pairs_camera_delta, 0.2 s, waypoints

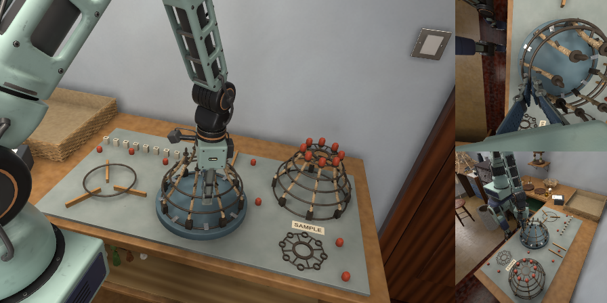R -52 112 804, -9 81 57, -16 -58 80, 5. Base. Camera 686, 8 -82 -57

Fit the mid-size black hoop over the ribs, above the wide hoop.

position x=+0 y=+2 z=+1 grip=+15 | base forward=+0 left=+0 turn_left=+0.0
